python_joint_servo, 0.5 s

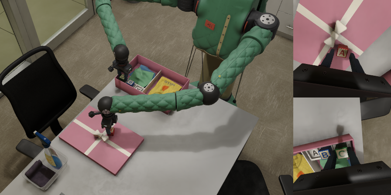R joints 87 72 -99 126 -99 81 55, 600 -369 843, 0 0 -100, 0 -100 0, 35. L joints 83 -3 -89 52 83 -86 -12, 933 -209 840, 0 0 -100, -92 -39 0, 48. Torso joints 611. Base. Camera 1609 476 2324, -51 -34 -79, -56 83 1
right.servo_j([1.513, 1.249, -1.726, 2.192, -1.724, 1.411, 0.954])
right.gripper.move(0.035)
left.servo_j([1.441, -0.044, -1.548, 0.907, 1.450, -1.503, -0.214])
left.gripper.move(0.048)
torso.move(0.611)
base.move(0.000, 0.000, 0.000)

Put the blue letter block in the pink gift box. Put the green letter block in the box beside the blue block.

right.servo_j([1.508, 1.248, -1.727, 2.191, -1.728, 1.407, 0.955])
right.gripper.move(0.000)
left.servo_j([1.429, -0.045, -1.550, 0.902, 1.441, -1.491, -0.217])
left.gripper.move(0.045)
